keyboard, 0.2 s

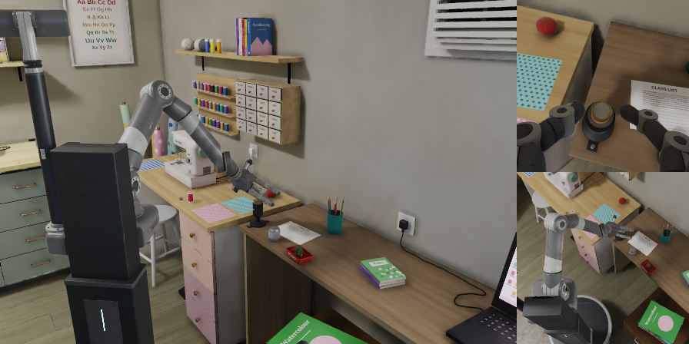R -16 739 1865, 50 72 48, 72 -3 -69, 45, tips 0 -35 176, 30 121 160, 0 33 178, -30 122 159. Base. Camera 902, 0 32 95, 100 1 0

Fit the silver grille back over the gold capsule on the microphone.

> d3 r16 s6 k1 q2 z14 thumb 0 -9 0 index 0 1 0 middle 0 9 0
